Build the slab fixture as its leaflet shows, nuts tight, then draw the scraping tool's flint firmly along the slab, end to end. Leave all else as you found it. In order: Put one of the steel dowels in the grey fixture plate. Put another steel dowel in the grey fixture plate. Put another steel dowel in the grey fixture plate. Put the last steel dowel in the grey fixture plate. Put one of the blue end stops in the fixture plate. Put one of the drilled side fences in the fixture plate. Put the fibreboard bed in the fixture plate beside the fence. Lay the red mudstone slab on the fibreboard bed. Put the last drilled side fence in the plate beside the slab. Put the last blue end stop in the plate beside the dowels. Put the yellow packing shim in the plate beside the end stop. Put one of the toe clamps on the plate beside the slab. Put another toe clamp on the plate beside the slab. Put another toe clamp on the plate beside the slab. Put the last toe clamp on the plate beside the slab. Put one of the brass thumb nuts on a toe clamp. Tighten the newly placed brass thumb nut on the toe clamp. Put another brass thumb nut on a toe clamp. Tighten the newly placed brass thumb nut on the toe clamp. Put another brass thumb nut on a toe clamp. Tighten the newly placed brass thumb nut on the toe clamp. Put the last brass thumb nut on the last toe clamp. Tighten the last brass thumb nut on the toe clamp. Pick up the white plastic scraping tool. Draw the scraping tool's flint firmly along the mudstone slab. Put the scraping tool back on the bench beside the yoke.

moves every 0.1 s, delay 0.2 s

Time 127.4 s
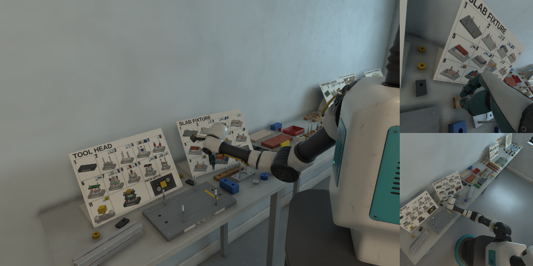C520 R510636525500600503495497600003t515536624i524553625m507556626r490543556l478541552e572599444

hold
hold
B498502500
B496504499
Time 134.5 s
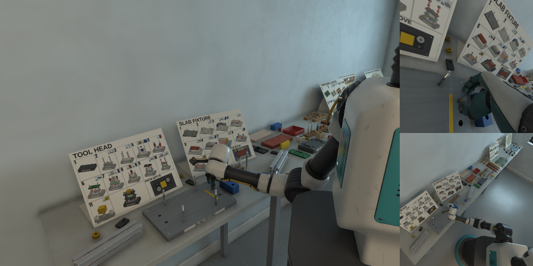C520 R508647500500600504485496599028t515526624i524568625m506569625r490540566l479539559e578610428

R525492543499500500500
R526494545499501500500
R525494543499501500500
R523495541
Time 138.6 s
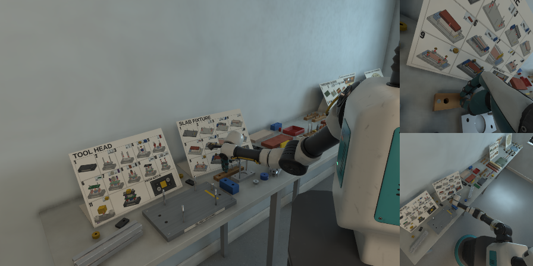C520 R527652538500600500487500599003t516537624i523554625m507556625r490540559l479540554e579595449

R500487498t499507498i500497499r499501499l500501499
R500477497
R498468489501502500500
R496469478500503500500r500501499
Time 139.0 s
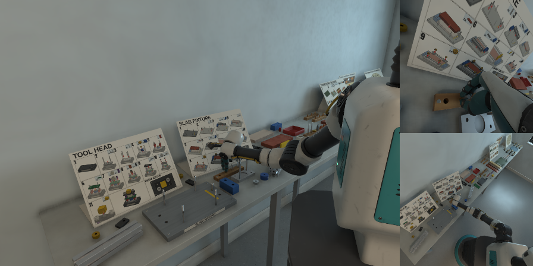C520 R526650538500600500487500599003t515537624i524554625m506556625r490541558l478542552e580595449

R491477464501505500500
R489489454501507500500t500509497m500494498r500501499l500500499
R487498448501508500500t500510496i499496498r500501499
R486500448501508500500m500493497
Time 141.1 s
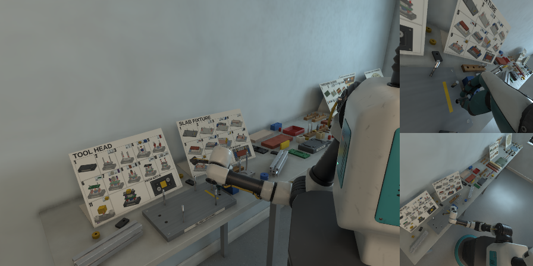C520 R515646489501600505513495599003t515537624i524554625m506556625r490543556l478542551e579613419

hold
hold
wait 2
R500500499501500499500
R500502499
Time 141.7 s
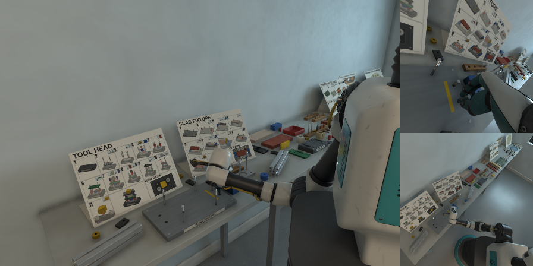C520 R515647489501600505513495599003t515537624i524554625m506556625r490543556l478542551e579614419

R500503499t499507498
R500503499
R500504499
R500504499
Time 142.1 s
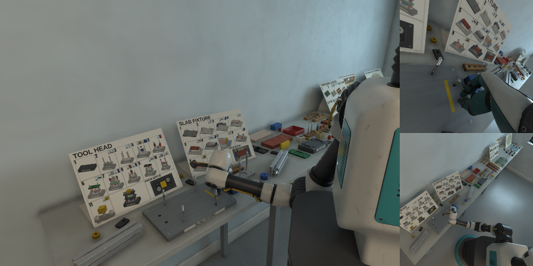C520 R515649489502600506513494599003t515537624i524554625m506556625r490543556l478542551e579614418

R500503499
R500503499
R500504499
R500504499
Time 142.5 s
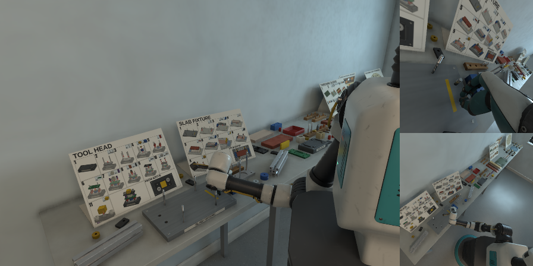C520 R515651489501600506513494599003t515537624i524554625m506556625r490543556l478542551e579614418

hold
hold
hold
Rt499503499i500499500m500497499
Rt500499500i500499500m500499500
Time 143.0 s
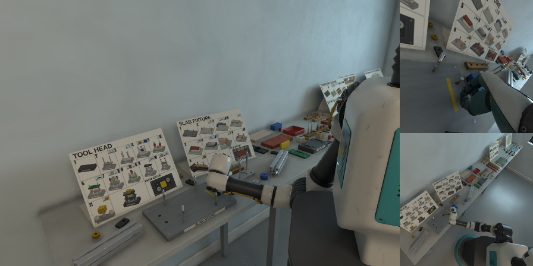C520 R515652489502600506512494599003t515537624i524554625m505556625r490543556l478542551e579614418

Rt500498500i500502500m500502500
Rt500496500i500505500m500504500
Rt500490500i502514500m500511500r500499502l500499501
Ri500514500m500511500r500500504l501497503
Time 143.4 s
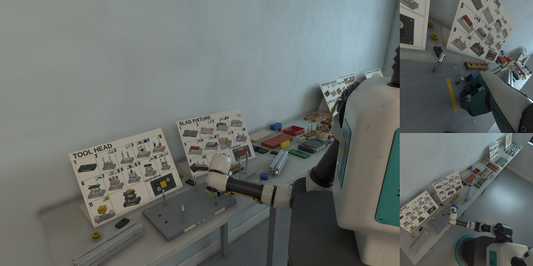C520 R515652489501600506512494599006t515535624i524554625m505557626r490543556l478542551e579614418

Rt500494500i500509500m501507500r500499504l500499504
Rr500498506l501499503
Rr500498505l500501504
Ri500499500r500499504l501499504
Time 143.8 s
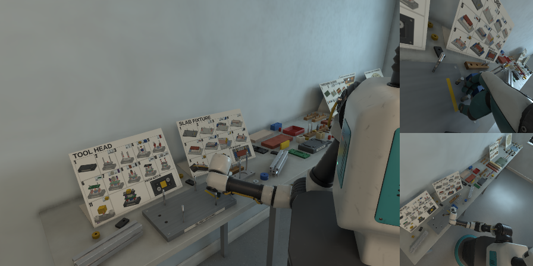C520 R515652489502600506512494599027t515526624i524568625m506568626r490541561l478540555e579614418

Rl501499504
Rr500500502
Rl500500501
hold
hold
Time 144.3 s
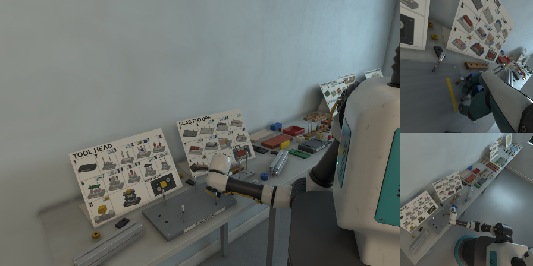C520 R515652489502600506512494599027t515526624i524567625m506568626r490540565l479539559e579614418

R500480499i500501500
R501462500
R503450507
R508453516499498500500
R514466531499496500500
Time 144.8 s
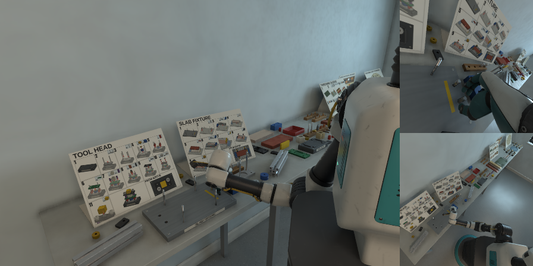C520 R515646489501600506513494599027t515526624i524568625m506568626r490540566l479539559e579613419

R519482544499494500500
R522494551498493500500
R523497551498493501500
R523497550499493501500
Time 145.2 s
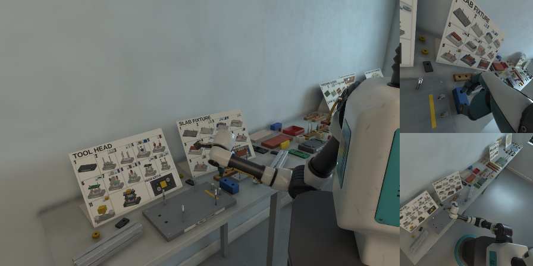C520 R519633501501600505508495600027t515526624i524568625m506568626r490540566l479539559e583609432

R523497550499493501500
R523497551499493500500
R522498550499493500500
R521504548499493500500
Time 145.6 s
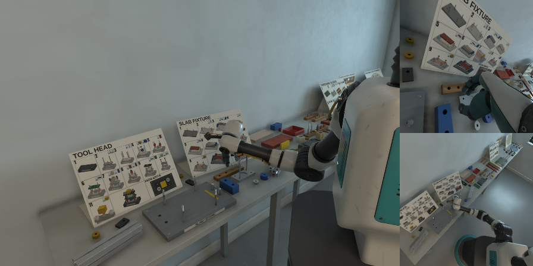C520 R528632525500600502497498600027t515526624i524568625m506568626r490540566l479539559e593596450

R518511541499494501500
R512519527500496501500
R505524511
R501518500
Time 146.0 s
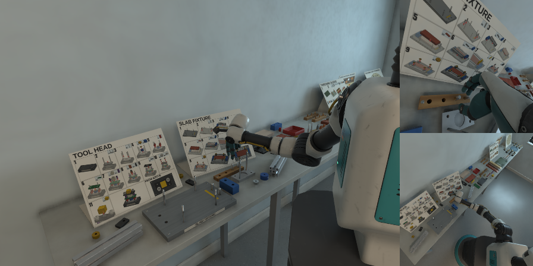C520 R535635542500600499489501599027t515526624i524568625m506568626r490540566l479539559e591590456

hold
R500499498
hold
hold
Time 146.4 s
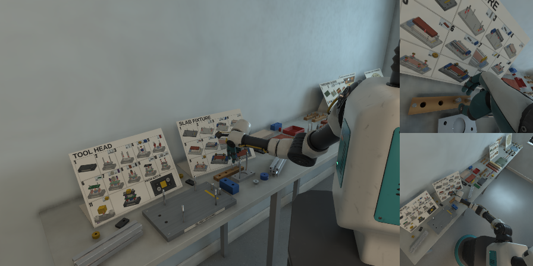C520 R536641545499600500487500599027t515526624i524568625m506568626r490540566l479539559e589591455

R500511499
R500523499500500499500
R500527499
R499520499501499499500
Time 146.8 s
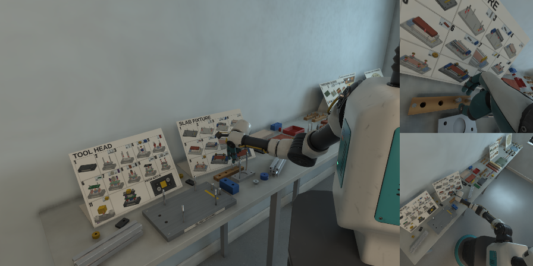C520 R536643545499600500487500599027t515526624i524568625m506568626r490540566l479539559e588591455

R500511498
hold
R501498499
hold
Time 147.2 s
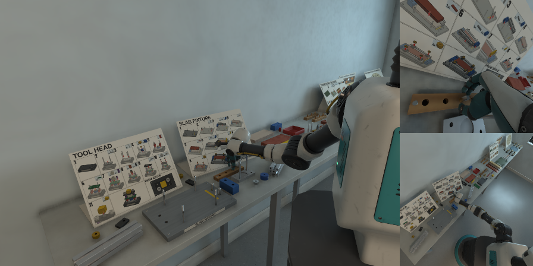C520 R535652545501600500486500599027t515526624i524568625m506568626r490540566l479539559e583593453

hold
Rt500505500i500495500m500494500
hold
Ri500494500m500494500
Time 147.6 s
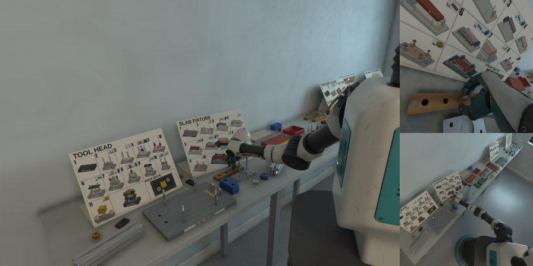C520 R536652545501600500486500599027t515526624i524568625m506568626r490540566l479539559e583593453

Rt500504500i499494500m500494500
Rt500504500i500494500m500494500
Rt500504500i500494500m500494500
Rt500504500i500494500m500494500
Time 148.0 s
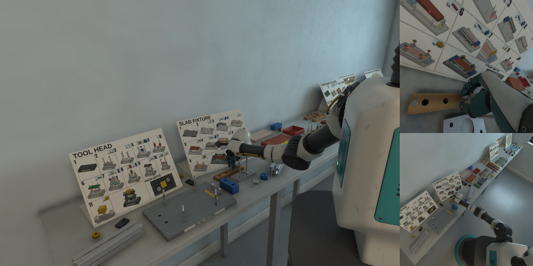C520 R536652545501600500486500599013t515532624i524560626m507560626r490540566l479539559e583593453

Rt500504500i500494500m500494500
Rt500501500i500497500m500498499
Rt501506498i499498499m499498498r500500499
Rt501511496i498497498m499496497r500500497l500500498
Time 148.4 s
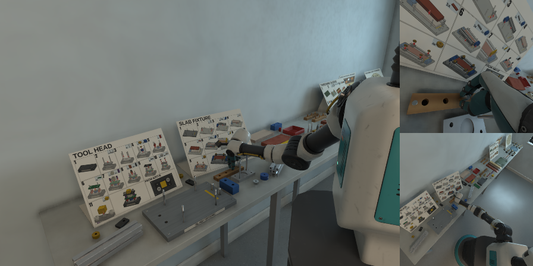C520 R536652545501600500486500599005t515534625i524554626m507554627r490540566l479539559e583593453

Rl501500497
Rt501507498m500496498r500500497
Rt500506498r500500497l501501497
Rr500500497
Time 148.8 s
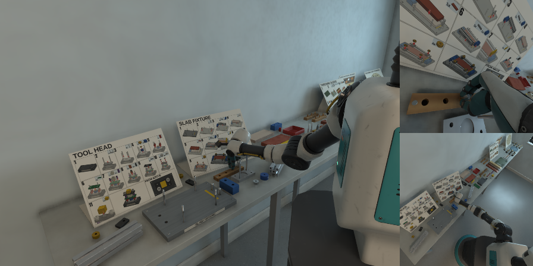C520 R536652545501600500486500599003t515536624i523555626m506554625r490540563l479539557e583593453

Rr500500497l500500498
Rr500500497l500500498
hold
hold
Rr500501498l500501498
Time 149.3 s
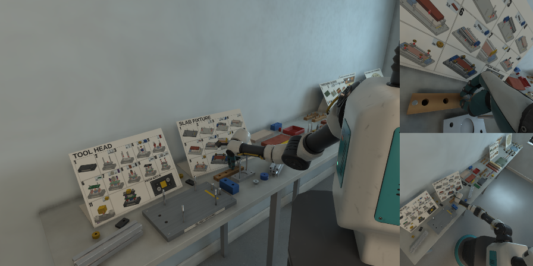C520 R536652545501600500486500599004t515535624i523555626m506554625r490540559l479540554e583593453

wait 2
R499479497r499502499l500501500
R495462494500501500500
R483455487
R470462477500502500500t500509497l500500499
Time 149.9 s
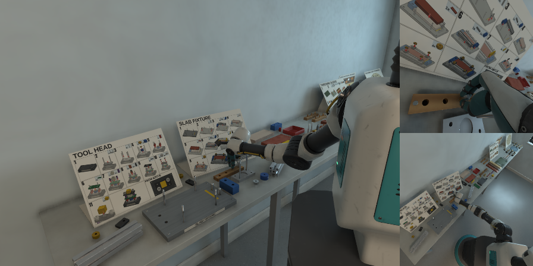C520 R535648545501600501486499599004t515535624i523555626m506554625r490542557l478541551e584593453

R459470470501503500500t500510497i499495498m500496498
R455477467501504500500m500495498
R453480466501504500500
R454480467501503500500
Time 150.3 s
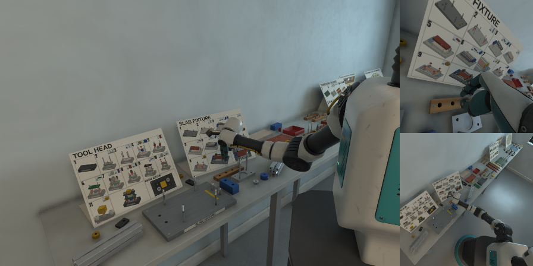C520 R524635536500600502490498599003t515536624i523554625m506554625r490543556l478542551e583594452

R457481469501503500500t500509498
R462483472501503500500t500506498i500497499m499497498
R476489481
R491494491
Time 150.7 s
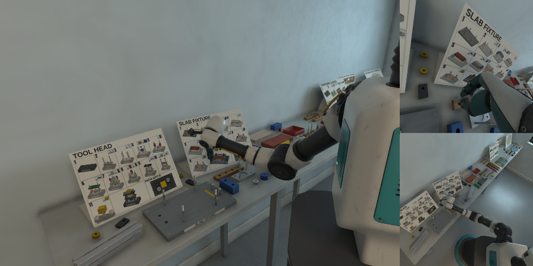C520 R506628522500600503495497600004t515536624i523554625m507554626r490543556l478542551e569596444

R500498498t500507498
hold
hold
hold
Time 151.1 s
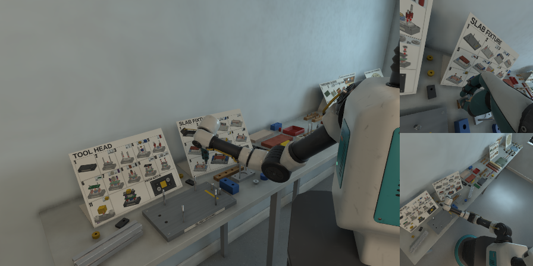C520 R502626519500600503496497600003t515536624i524554625m506554625r490543556l478542551e563596441

B500500501
B499498510
B496493527
B494489545
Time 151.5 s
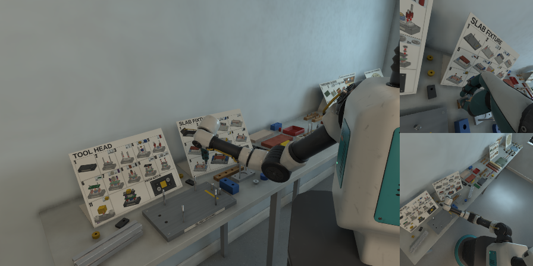C520 R502626519500600503495497600003t515536624i524554625m506554625r490543556l478542551e563596441

B492486557
B492485561
B492486557
B494489546
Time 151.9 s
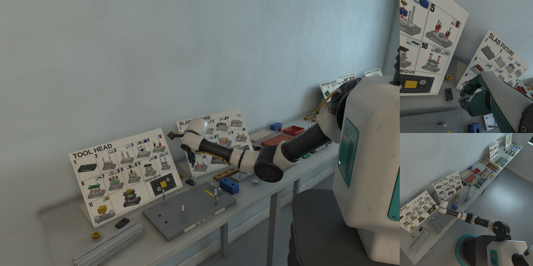C520 R484626510500600503482497598003t515536624i524554625m506554625r490543556l478542551e556596441

B496494528
hold
hold
hold
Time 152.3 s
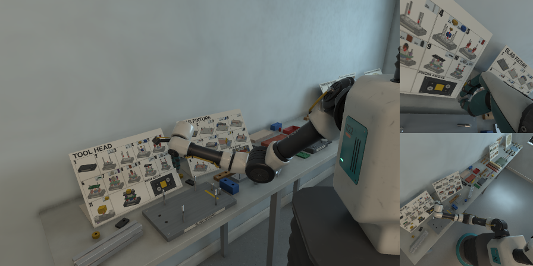C520 R470626501500600503471497596003t515536624i524554625m506554625r490543556l478542551e548596440

hold
hold
R497498488500499500500
R491498474501498500500
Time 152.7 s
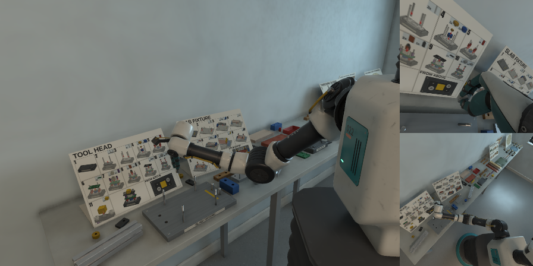C520 R470626501500600503471497596003t515536624i524554625m506554625r490543556l478542551e548596440

R485498458501497500500
R482497451501497501500
R479497445501496501500
R479498443501496501500
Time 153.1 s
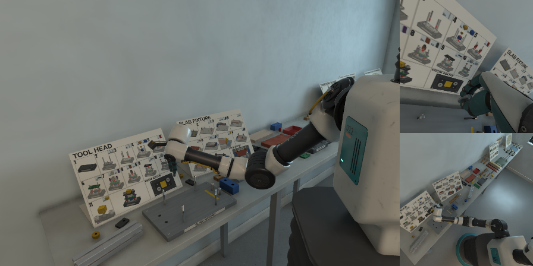C520 R465626488499600504468496595003t515536624i524554625m506554625r490543556l478542551e546600431

R478501443501496500500
R479506446501496500500
R484520457501497500500t500506498i499496498l501500501
R491534471501498501500
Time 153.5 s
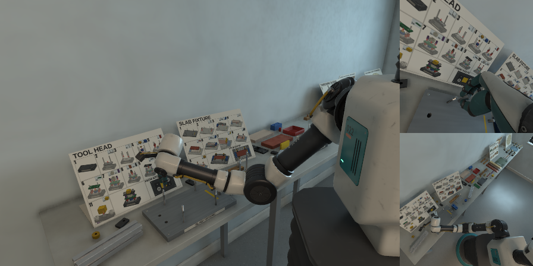C520 R459627468498600506464494593003t515536624i524554625m506554625r490543556l478542551e543602419

R497541486
R499535495
R501520499500500500500t500508498
R501507499
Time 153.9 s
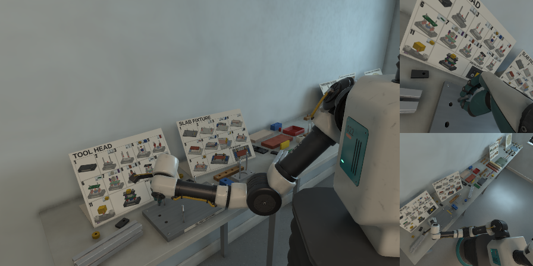C520 R455640458498600507461493592003t514536624i524554625m506554625r490543557l478542551e543603409

Rt500506498i499497499
hold
hold
R499502497499500500500
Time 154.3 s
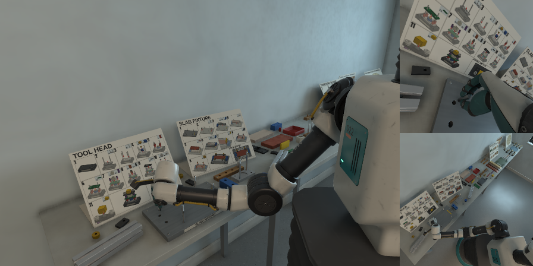C520 R455644458498600507461493592003t514536624i524554625m506555625r490543557l478542551e543604409

R498506495499500499500
R497507495499500499500
R498505496
R500503498
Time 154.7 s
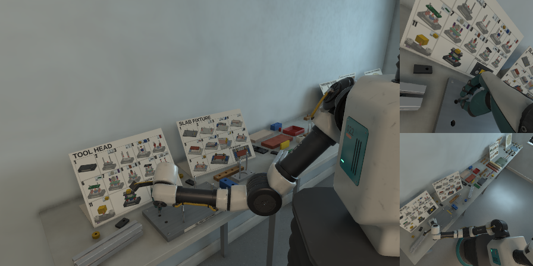C520 R455646457499600506461494592003t514536624i524554625m506555625r490543557l478542551e543604409

hold
hold
hold
hold
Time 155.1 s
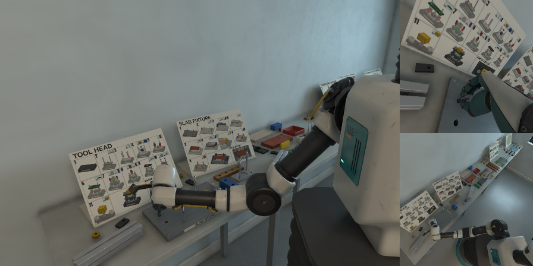C520 R454647457499600505461495592003t514536624i524554625m506555625r490543557l478542551e542603409

R501500499
R501502499
R501503499
R501503499
R501503499
R501504499
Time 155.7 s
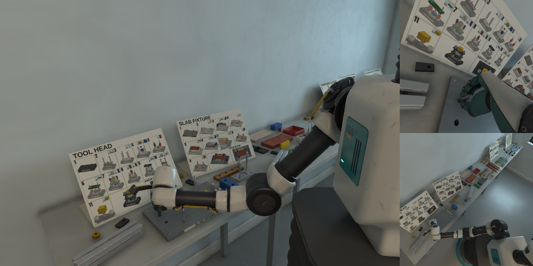C520 R454649457499600505461495592003t514536624i524554625m506555625r490543557l478542551e542603409

R501504499
R501503499
R501503499
R501503499
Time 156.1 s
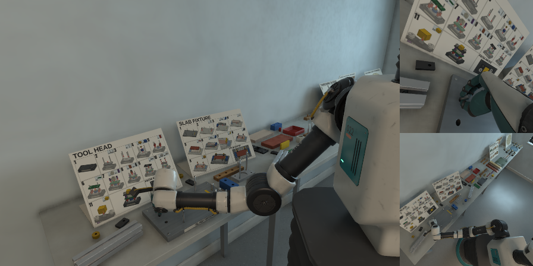C520 R455651457499600505461495592003t514536624i524554625m506555625r490543557l478542551e542603409

hold
hold
hold
Rt500503499i499498499m500498499
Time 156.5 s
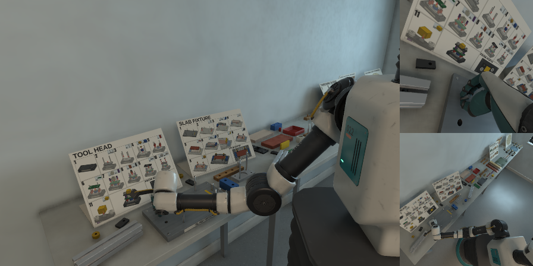C520 R455653457499600505461495592003t514536624i524554625m506555625r490543557l478542551e543603409

Rt500501500i500500501m500499500
Rt500498500i500502500m500502500
Rt500496500i500504500m500505500
Rt500490500i501514500m500513500r500499502l500499502
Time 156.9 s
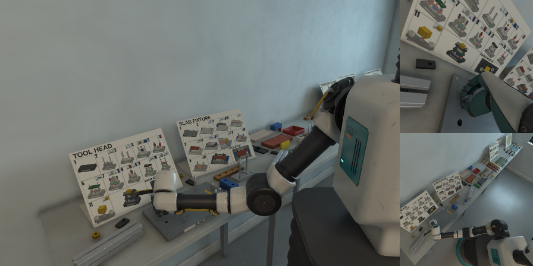C520 R455653457499600505461495592005t514535624i524555626m506555625r490543557l478542551e543603409

Ri500512500m500512500r500498504l500498504
Rt501495500i500508500m500507500r500499503l500499503
Rr501497504l501498503
Rm501500500r501498504l501498503
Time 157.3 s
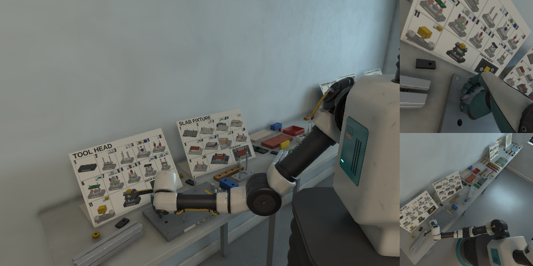C520 R455652457499600505461495592023t514527624i524565625m506566625r490542559l478540553e543603409

Rt500500501
Rr500500502
Rr499500502l500500501
Rl500501501
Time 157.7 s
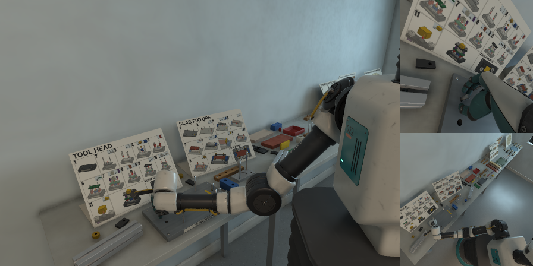C520 R455652457499600505461495592026t515526624i524567625m506567625r491539564l479538557e543603409

R501496498t500499500i500501500m500501500r500501501
R501481498r500501501l500501501
R500463499
R500448500
R503445503
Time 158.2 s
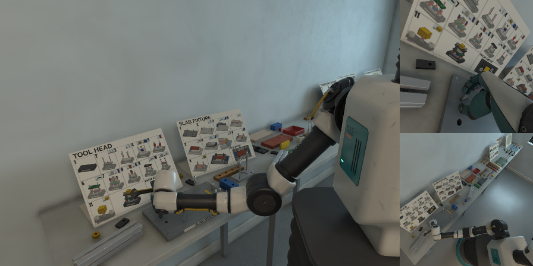C520 R455651457499600505461495592028t515525625i524568625m507568625r490540565l478539559e543603409

R511453515499501500500
R520464528499503499500
R528479539499504499500
R531491544499504499500
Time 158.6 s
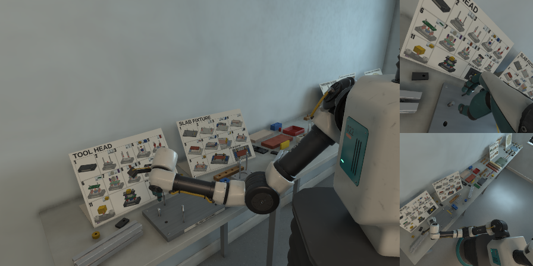C520 R457630461498600505462495592028t515525625i524568625m507568625r490540566l478539559e542602414

R532498546499504500500
R532498545499504500500
R531498542499504500500
R528498538500503500500
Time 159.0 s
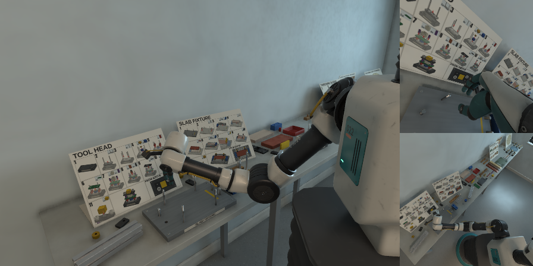C520 R466627477500600503467497594028t515525625i524568625m507568625r490540566l478539559e547603425

R518498524500502500500
hold
R501498499
hold
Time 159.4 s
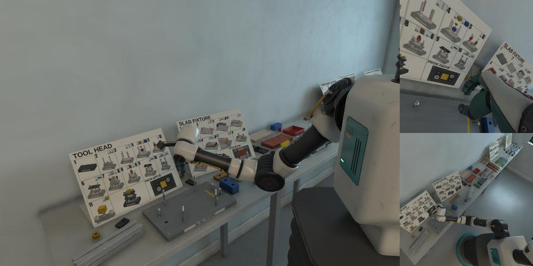C520 R476627492500600502471498596028t515525625i524568625m507568625r490540566l478539559e555602438

hold
B499499500
B494494500
B488488500
